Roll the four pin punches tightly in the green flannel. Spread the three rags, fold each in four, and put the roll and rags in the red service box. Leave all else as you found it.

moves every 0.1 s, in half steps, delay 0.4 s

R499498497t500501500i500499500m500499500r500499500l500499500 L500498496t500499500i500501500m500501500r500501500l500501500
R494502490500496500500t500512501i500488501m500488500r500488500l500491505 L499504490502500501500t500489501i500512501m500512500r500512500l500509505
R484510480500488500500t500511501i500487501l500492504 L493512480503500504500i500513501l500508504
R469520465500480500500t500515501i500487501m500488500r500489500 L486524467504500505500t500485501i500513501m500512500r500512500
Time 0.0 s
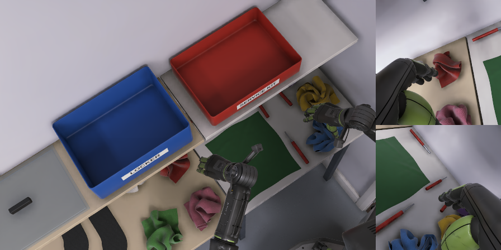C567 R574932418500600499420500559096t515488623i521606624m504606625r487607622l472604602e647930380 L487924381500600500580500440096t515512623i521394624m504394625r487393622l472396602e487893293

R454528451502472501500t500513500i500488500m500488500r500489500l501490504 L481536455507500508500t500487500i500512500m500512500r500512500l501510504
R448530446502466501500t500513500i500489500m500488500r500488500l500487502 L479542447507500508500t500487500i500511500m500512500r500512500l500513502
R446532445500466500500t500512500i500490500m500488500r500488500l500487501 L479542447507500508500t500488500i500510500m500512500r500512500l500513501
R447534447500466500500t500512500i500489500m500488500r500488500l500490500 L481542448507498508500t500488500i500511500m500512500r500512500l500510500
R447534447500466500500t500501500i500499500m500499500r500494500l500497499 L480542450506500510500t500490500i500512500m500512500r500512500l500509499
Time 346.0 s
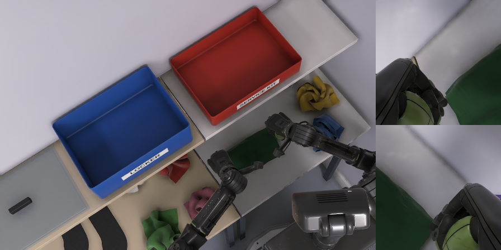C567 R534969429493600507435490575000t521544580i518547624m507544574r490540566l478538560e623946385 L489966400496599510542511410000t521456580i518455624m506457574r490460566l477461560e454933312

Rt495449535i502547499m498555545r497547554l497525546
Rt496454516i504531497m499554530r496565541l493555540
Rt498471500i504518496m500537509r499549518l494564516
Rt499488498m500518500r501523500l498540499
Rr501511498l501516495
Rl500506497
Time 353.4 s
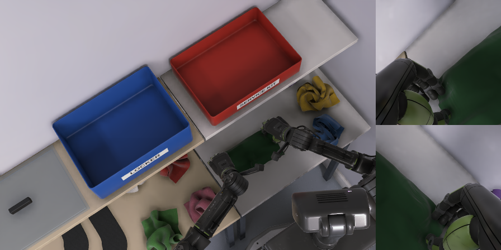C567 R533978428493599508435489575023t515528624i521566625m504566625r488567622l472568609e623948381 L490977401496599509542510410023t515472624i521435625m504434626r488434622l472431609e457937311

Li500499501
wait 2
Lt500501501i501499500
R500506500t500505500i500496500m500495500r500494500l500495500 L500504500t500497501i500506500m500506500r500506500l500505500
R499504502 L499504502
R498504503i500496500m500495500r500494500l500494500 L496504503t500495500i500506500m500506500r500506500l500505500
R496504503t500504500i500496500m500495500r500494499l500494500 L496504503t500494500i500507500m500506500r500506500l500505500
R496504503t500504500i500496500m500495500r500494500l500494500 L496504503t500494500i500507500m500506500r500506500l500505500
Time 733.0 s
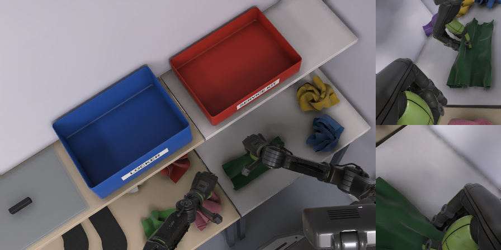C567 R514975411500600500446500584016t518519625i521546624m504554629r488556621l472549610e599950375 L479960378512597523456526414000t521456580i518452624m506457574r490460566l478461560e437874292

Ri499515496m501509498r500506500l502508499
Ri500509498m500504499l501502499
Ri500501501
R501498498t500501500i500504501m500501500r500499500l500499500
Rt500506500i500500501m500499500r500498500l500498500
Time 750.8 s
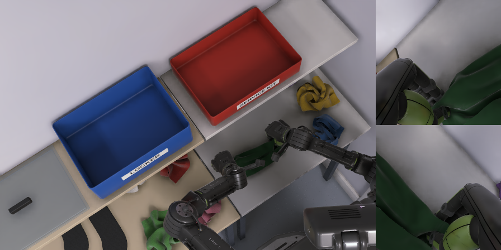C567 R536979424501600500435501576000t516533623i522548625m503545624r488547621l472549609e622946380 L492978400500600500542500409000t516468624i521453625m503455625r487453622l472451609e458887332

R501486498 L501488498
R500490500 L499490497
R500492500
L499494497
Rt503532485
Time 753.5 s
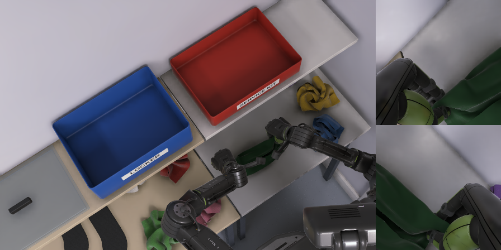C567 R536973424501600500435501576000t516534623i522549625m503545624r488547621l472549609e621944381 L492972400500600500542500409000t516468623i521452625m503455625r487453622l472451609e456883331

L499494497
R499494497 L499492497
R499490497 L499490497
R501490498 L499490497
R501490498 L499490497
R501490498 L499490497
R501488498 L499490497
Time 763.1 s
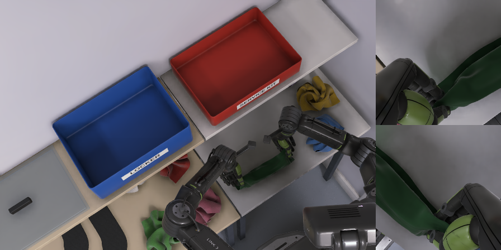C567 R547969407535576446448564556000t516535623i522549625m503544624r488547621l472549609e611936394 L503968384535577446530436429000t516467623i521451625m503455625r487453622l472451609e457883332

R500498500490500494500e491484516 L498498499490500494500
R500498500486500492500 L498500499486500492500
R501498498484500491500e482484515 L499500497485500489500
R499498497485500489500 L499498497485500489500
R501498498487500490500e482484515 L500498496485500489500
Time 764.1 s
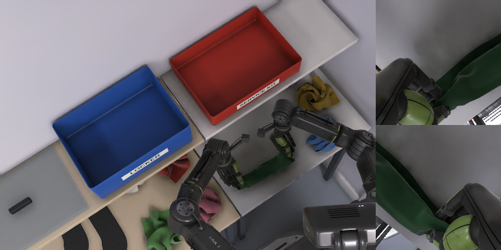C567 R547969407542563435455577545000t516535623i522549625m503544624r488547621l472549609e607931399 L503968384542563435522423440000t516466623i522451625m503455625r487453622l472451609e460889335

R501498498486500492500e480484512 L499498497487502490500
R501498498487500490500 L500500496487502490500
R501498498487500490500 L500500496485500489500
R500500496484498491500e474486506 L500500496484500491500
R500500496484498491500 L500498496484500491500
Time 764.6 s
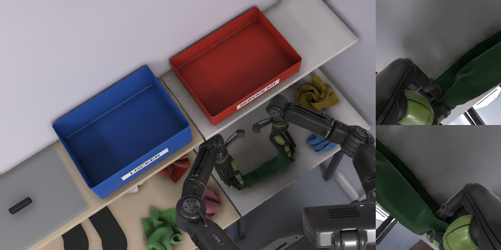C567 R547969407547549427462586533000t516535623i522549625m503544624r488547621l472549609e602928401 L503968383548549427515414452000t516466623i522451625m503455625r487453622l472451609e464894338

R502498497487500490500 L500498496487500490500
R502498497487500490500 L500500496487500490500
R501498498486500492500 L500500496486500492500
R501498498488500493500 L500498496489500491500
R502498497491500495500 L501496494492500493500
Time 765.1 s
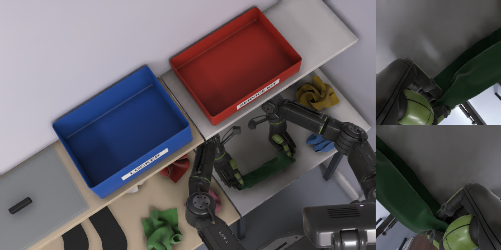C567 R547970406552533421471594519000t516535623i522549625m503544624r488547621l472549609e596924403 L504968383551533421506406465000t517466623i522451625m503455625r487453622l472451609e472900341

L501496494495500497500
hold
hold
hold
hold
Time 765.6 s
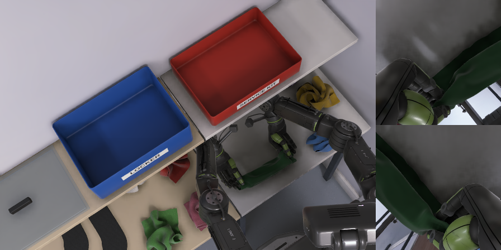C567 R548969406553521418477597509000t516535623i522549625m503544624r488547621l472549609e591920404 L504968383554521418500403475000t517466623i522451625m503455625r487453622l472451609e482905345

hold
hold
hold
hold
hold
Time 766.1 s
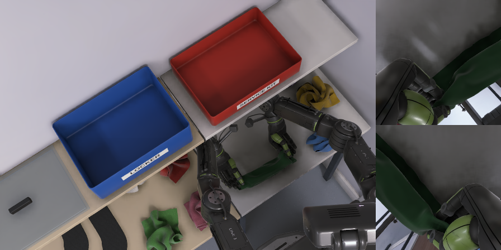C567 R548969406553521418477597510000t516535623i522549625m503544624r488547621l472549609e591920404 L504968383554521418500403475000t517466623i522451625m503455625r487453622l472451609e483906346

hold
hold
hold
hold
hold
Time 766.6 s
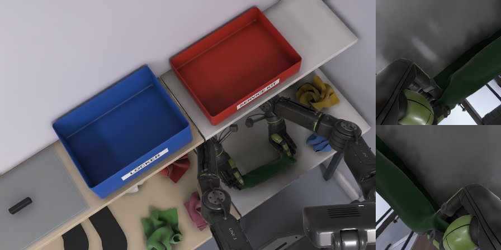C567 R548969406553521418477597510000t516535623i522549625m503544624r488547621l472549609e591920405 L504968383553521418500403475000t517466623i522451625m503455625r487453622l472451609e483906346

Re495490504
R500498496 L502498492
R503498495 L503498490
R505498491e503494504 L502498488e486508492
R506498490e505490507 L503498486e485510489
R504500489e504492505 L505500487e491506492
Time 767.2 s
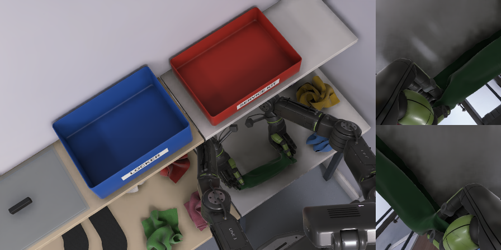C567 R548969406553521418477597509000t516535623i522549625m503544624r488547621l472549609e591919405 L504968383554521418500403475000t517466623i522451625m503455625r487453622l472451609e483906346

R504500489e503496504 L504500489
R506500490e504496505 L506500490
R505500491e500498504 L505500491
R502502492e499496502 L505500491
R502502492e498494503 L503500490
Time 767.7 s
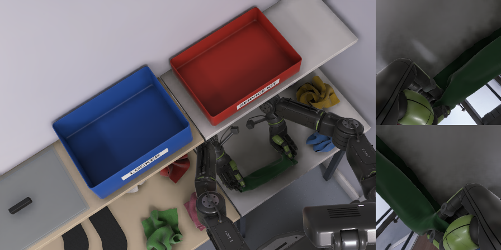C567 R549970405553521418477597510000t516535623i522549625m503544624r488547621l472549609e593918406 L505969381554521418500403475000t517466623i522451625m503455625r487453622l472451609e479907343

R502500492e498494503 L505502491
R500500491e498496503 L504502493
R500500491e496494503 L504500493
R502500492e496494503
hold
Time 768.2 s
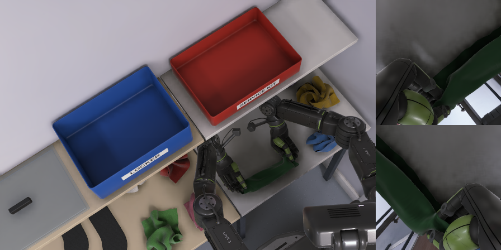C567 R550971403553521418477597510000t516535623i522549625m503544624r488547621l472549609e595917407 L506970379553521418500403475000t517466623i522451625m503455625r487453622l472451609e477907342

hold
hold
hold
hold
hold
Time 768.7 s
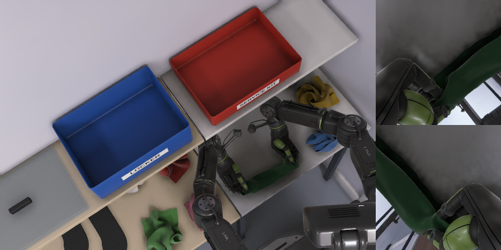C567 R550972402553521418477597510000t516535623i522549625m503544624r488547621l472549609e596916408 L507971379553521418500403475000t517466623i522451625m503455625r487453622l472451609e477907342

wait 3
L500496496
hold
hold
L498496495
hold
R499498497502500501500 L500498496503500502500
R499500497503500502500 L502500497505502503500
R500500496505500503500 L502502497505502503500
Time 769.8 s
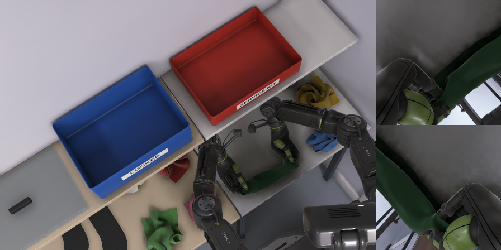C567 R550972402553521418477597510000t516535623i522549625m503544624r488547621l472549609e596916408 L507971379553521418500403475000t517466623i522451625m503455625r487453622l472451609e477907342

R500502496507500504500 L502502497507500504500
R499502497507500504500 L501500498507498504500
R499502497507500504500 L499500497508500502500
R499502497507500504500 L501502498508500502500
R500502496507500504500 L501502498507500504500
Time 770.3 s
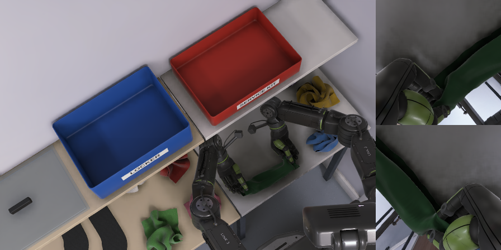C567 R550973402553523418476596511000t516535623i522549625m503544624r488547621l472549609e597916408 L507971379552524418501404473000t517466623i522451625m503455625r487453622l472451609e475907341

R500500496505500503500
L500498496502500501500
hold
L499498497
hold
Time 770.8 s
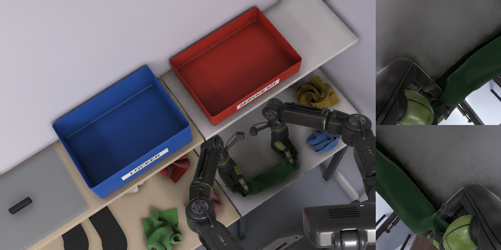C567 R549974401552531420472594518000t516535623i522549625m503544624r488547621l472549609e600916408 L508973379552531420505406466000t516466623i522451625m503455625r487453622l472451609e471906339

hold
hold
hold
hold
hold
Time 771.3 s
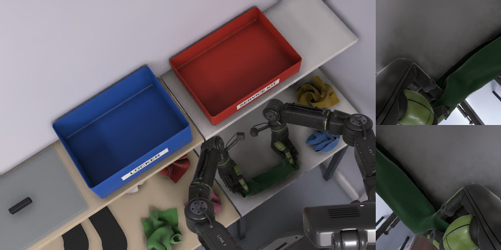C567 R549975401552532421471594519000t516535623i522549625m503544624r488547621l472549609e600916408 L508973379552532421506406466000t517466623i522451625m503455625r487453622l472451609e471906339

hold
L499498497
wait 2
L501498498
hold
R501498498502500501500 L499498497502500501500
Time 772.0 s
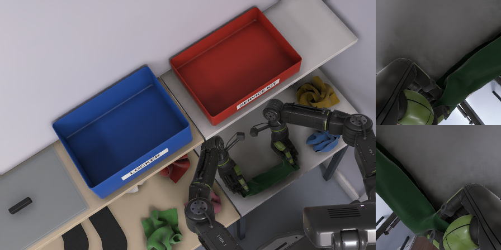C567 R549975401552532421471594519000t516535623i522549625m503544624r488547621l472549609e600916408 L508973379552532421506406466000t517466623i522451625m503455625r487453622l472451609e471906339

R501498498503500502500 L499496497505500503500
R499500497507500504500 L499496497507500504500
R499500497508500507500 L499498497509500505500
R501500498508500507500 L500500496509500505500
R502500497510500506500 L500498496509500505500
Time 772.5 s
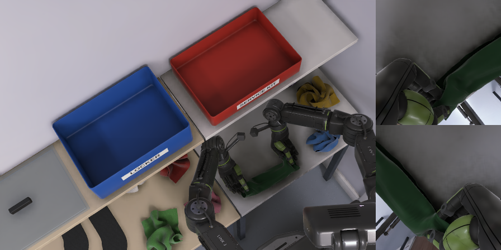C567 R549975401552533421471594520000t516535623i522549625m503544624r488547621l472549609e601916408 L508974379551533421506407465000t517466623i522451625m503455625r487453622l472451609e471906339

R500500496510500506500 L499498497510500506500
R499500497510500506500 L499498497509500508500
R499500497509500505500 L499498497508500507500
R501500498505500503500 L499498497507498504500
R501498498503500504500
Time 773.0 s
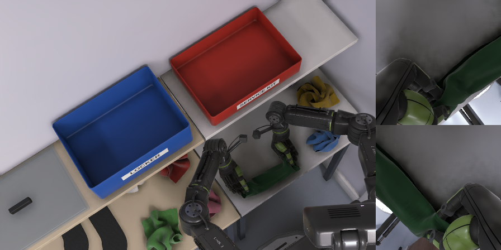C567 R549976401550541424466590526000t516535623i522549625m503544624r488547621l472549609e605915409 L508974379550541423510410458000t517466623i522451625m503455625r487453622l472451609e467904336

L499498497502500501500
hold
hold
hold
Rt503530486m502493496 Lt503468485m502508495
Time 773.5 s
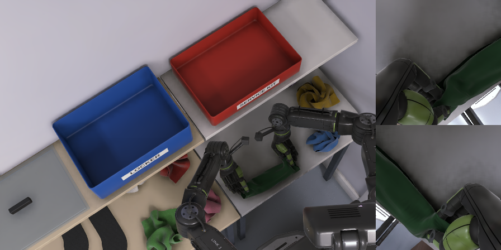C567 R549977401548548426462587532000t516535623i522549625m503544624r488547621l472549609e608915409 L508975379548548427515413452000t516466623i522451625m503455625r487453622l472451609e464902334

R502496497t501522492i498488494m501500499r500505501l499504501 L500496496t501477491i498512494m502502497r500496500l500496500
R503492495t500507499i499504500m501511501r500511501l499511501 L501492494t499492498i499496499m500490500r500489501l499489501
R503490495t499496502i499513501m500517502r500512501l500513500 L501490494t498503501i500487500m498485500r500486501l500487500
R502492497t498493502i499515501m501515501r500508499l501512500 L500492496t498506501i501485500m499485500r501491499l500488500
R502496497t498491501i499510498m500514501r500508499l501506499 L500494496t499508502i500489499m500488500r500493499l501493499
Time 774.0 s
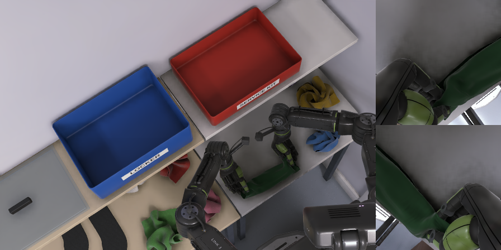C567 R549977401548548426462587532000t516535623i522550625m503544624r488547621l472549609e608915409 L508975379548548427515413452000t517466623i522451625m505454625r487453622l472451609e464902334

R501498498501500498500t499496500i500504498m501514501l501504500 Lt500504501i500496500m500495500l501496500
R498502499t500499500i500499499m501513501 Lt500501500i500501500m500497501
Rt500501500m500512501 Lt500499500l500499500
Ri500498501m500512502
hold
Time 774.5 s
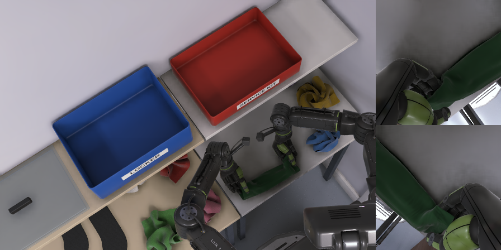C567 R550975400548549427462587533017t515530624i521565625m504558624r487561621l472564609e609915409 L508973378548549427515413452019t515470624i521435625m504437624r488438622l472436609e463901334

Ri500499500m500513503 Lm500497501
hold
Rm499512503
R500506500m499512503 Lm500497502
R501506503m499513503 L498498499
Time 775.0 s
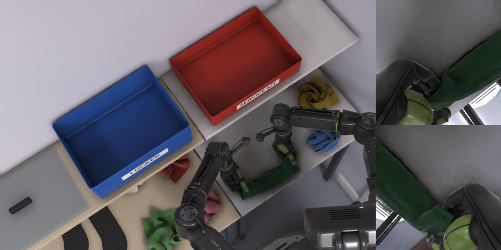C567 R550974401548549427462586534017t515530624i521564626m505561624r487564621l473566610e609914409 L508973378548549427515413452018t515470625i521436625m504437625r487437622l472434609e463901334

R503504506 L494498499
R506504510 L488498500
R507502513m499512502 L486496501
R507502516 L485496498m499498500
R509502517 L485494498
R509500517 L484494500
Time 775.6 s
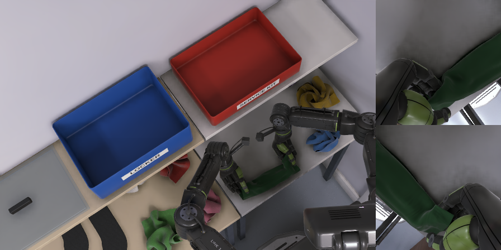C567 R550974401548549427462586533018t515530624i521564626m504563625r487564621l473566610e609914409 L507973378548549427515413452018t515470625i521436625m504436626r487437622l472434609e463901334

R510498519m498510502 L483492502m500501499
R509496521 L480492503m501502499e499492502
R509494521500500500500m499507502 L478490502e497488501
R507492520503500502500m499505501 L478488502503500502500
R505488519509500505500m500502501 L480484503509500505500
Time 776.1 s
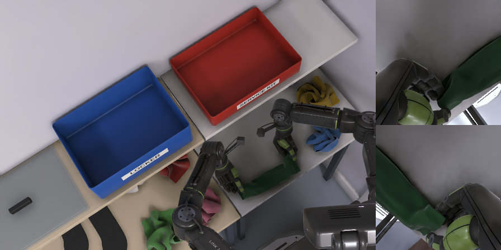C567 R551974405548549427462587533019t515530624i521563626m504565625r487564621l473566610e609913410 L503972378548549427515413452019t515470625i521436625m503435626r487437622l472434609e462901333

R504480514514500508500m500499500 L485480503514500508500
R501476510517500510500m501493499 L488478500518500512500
R501474507522500514500m501492498 L491474500523500515500
R501470507525500516500 L493470501525500516500
R500470504527502517500e543478501 L494468503527500517500
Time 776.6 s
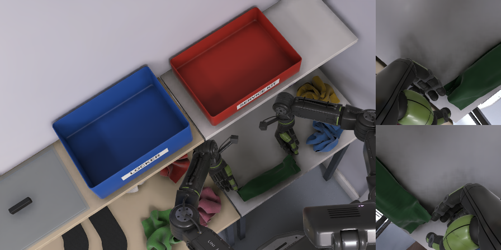C567 R553972411547550428461586534022t515530624i521563625m503572627r487564621l473566610e610912410 L498970379547550428516414451018t515470625i521437625m504436625r487437622l472434609e459897332

R500472504527502517500m500499500 L495472502527500517500
R501476503522500514500m500499500 L496478500523500513500
R499482502516500509500 L497482498516500509500
R500490500507500504500
hold
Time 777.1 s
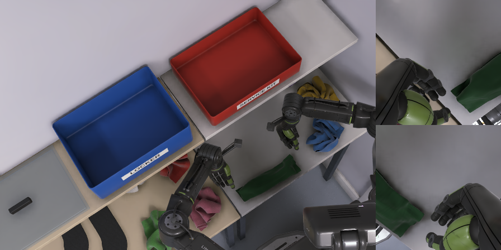C567 R553966414538571441450569552018t515530624i521563625m504564625r487564621l473566610e621907411 L494964381538572442527431433018t515470625i521437625m504436625r487437622l472434609e452889325

L500498500
R499498497500500500500
hold
hold
R494498490505500503500t500494500i500506500m500506500r500506500l500506500 L497498496505504503500e497492496
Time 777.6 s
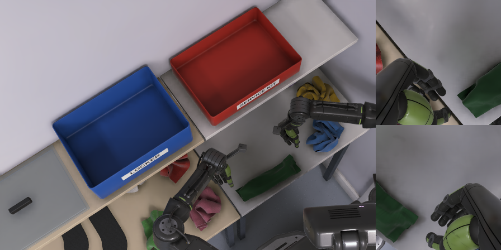C567 R553963416532581451445559560018t515530624i521563625m504563625r487564621l473566610e626905410 L493961382532581451532442425018t515470625i521437625m504436625r487437622l472434609e449885322

R490496481512502507500t500482500i500518500m500516500r500512501l500515500 L494496494510510506500e493486492
R483494472517504510500t500472500i500527500m500522501r500527500l499523499 L488494493517516507500
R481492464521504512500m500519501l500519499 L485494489522520510500
R476490461524504514500m500515500 L483490490524522511500
R475494459524506514500m500508499r500505500 L483494490524520511500
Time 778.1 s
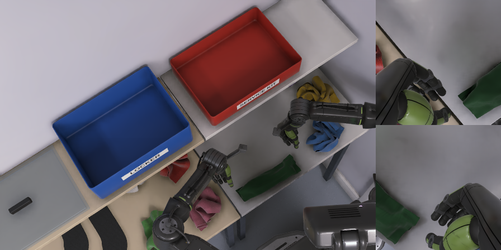C567 R552963415532582452444557560020t515530624i521564625m504564625r487565621l473567610e626905410 L493961382531582451531443424018t515470625i521437625m504436625r487437622l472434609e449884322

R474496460523506513500l500503499 L482494492524520511500
R474498460523506513500r500501500e483512497 L484494491524522511500
R471502458521508512500 L484494491523522508500
R469506457519508511500 L485494489523522508500
R467510456518510508500 L487498490522522506500
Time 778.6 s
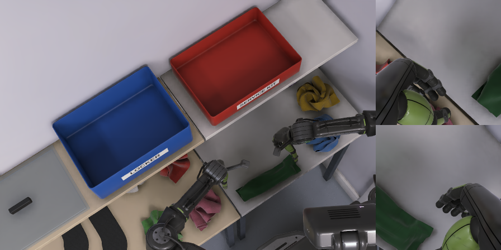C567 R546962407520593468442537572074t515502624i521591626m504591626r487591621l472591609e628907409 L489960381515592464521462410018t515470625i521437625m504436625r487437622l472434609e444882315

R465510455518510508500 L489498491522524501500
R466510458516510509500 L489498491522524498500
R470512460514510508500 L491500491523524497500
R475514467512508507500 L491500492521524496500
R482518474510506503500 L491500492521526496500
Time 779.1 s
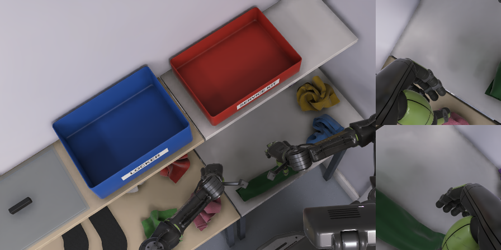C567 R537963396508599486445516582075t515501624i521591625m504592625r487592622l472593608e620913408 L484959379502599484503484401018t515470625i521437625m504436625r487437622l472434609e440882305

R491522483506504501500e479514493 L492500493521526496500
R495524493503502502500 L495502493521526496500
R497526496 L494502494521526496500e496486482
R501526498 L494502494519524495500e497466498
R503520499e502504497 L497500496516520495500e502452517
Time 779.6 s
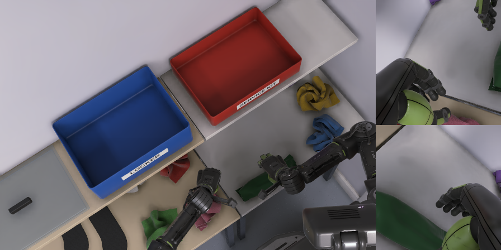C567 R529968387501600499451501587075t515501624i521591625m504592625r487592622l472593608e608923405 L481959378504600506476507403018t515470625i521437625m504436625r487437622l472434609e436884292

R504514500e504504497 L497498498513514498500
L497498498
hold
R501498498 L504498497500500500500
hold
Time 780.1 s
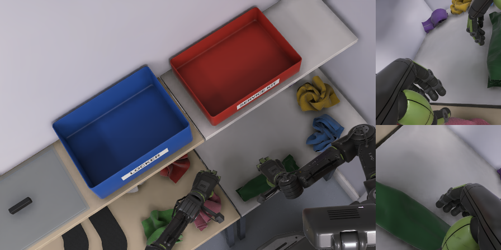C567 R528975386500600500452500588075t515501624i521591625m504592625r487592622l472593608e607925403 L479960377511597522457524413018t515470625i521437625m504436625r487437622l472434609e436878289

hold
hold
R502502501
R502504501
R503506499
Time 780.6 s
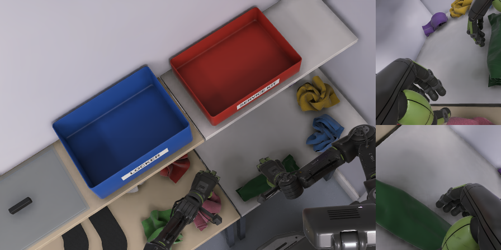C567 R528975386500600500452500588075t515501624i521591625m504592625r487592622l472593608e607926403 L479960377512597523456526414018t515470625i521437625m504436625r487437622l472434609e436875291

R503506499
R503506499
R500504500
R500506500
R503506499
R503506499
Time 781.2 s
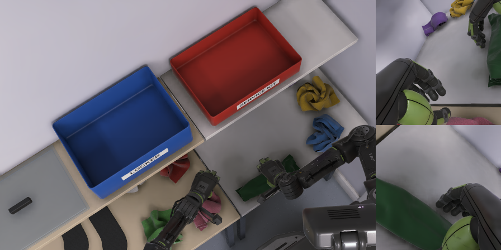C567 R528977386500600500452500588075t515501624i521591625m504592625r487592622l472593608e608926402 L479960377512597523456526414018t515470625i521437625m504436625r487437622l472434609e436875291

hold
R501502498
hold
R503498499
hold
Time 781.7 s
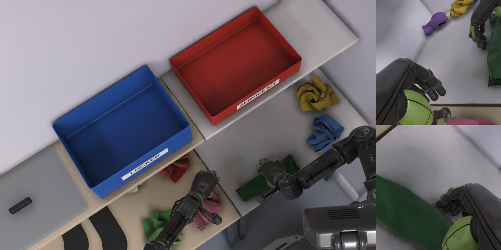C567 R528979386500600500452500588075t515501624i521591625m504592625r487592622l472593608e608927402 L479960377512597523456526414018t515470625i521437625m504436625r487437622l472434609e436875291

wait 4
R499498502
R498498503
R496498507
R494498510
R493498512
R494498510
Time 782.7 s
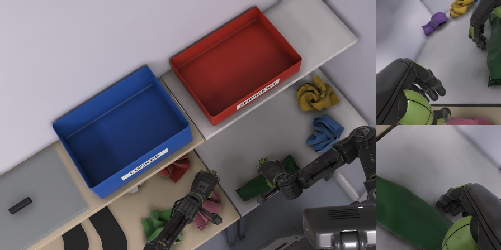C567 R528979387500600500452500588075t515501624i521591625m504592625r487592622l472593608e608927402 L479960377512597523456526414018t515470625i521437625m504436625r487437622l472434609e436875291

R494496510
R494496510
R494498510t501502500
R496498507t501503500
hold
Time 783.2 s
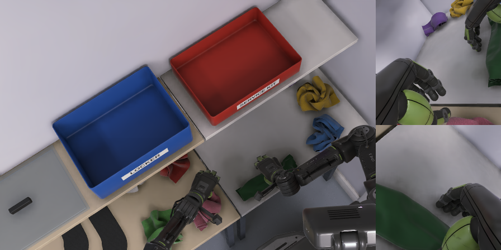C567 R526979389500600500452500588076t515500624i521591625m504592625r487592622l472593608e607926402 L479960377512597523456526414018t515470625i521437625m504436625r487437622l472434609e436875291

R502498501t500504501
hold
hold
hold
R499498502t500505500i500496500m500495500r500495500l500496501
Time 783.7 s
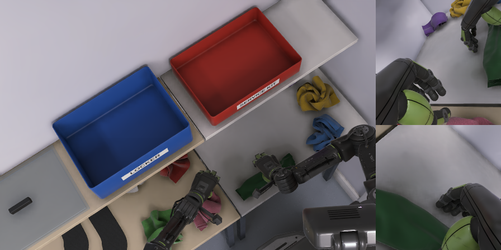C567 R525979391500600500452500588076t515501624i521591625m504592625r487592622l472593608e607926403 L479960377512597523456526414018t515470625i521437625m504436625r487437622l472434609e436875291

R496498507t500504500
R493498512502498501500i500496500m500495500r500495500l500496501
R492498514t500504500i500495500m500495500r500495500l500493500
R493498517500498500500m500495500r500495500
R491498516i500495500m500495500r500495500l500495500
R491498516t500504500i500495500m500495500r500495500l500494500
R491498516502498501500t500504500i500495500m500495500r500495500l500494500
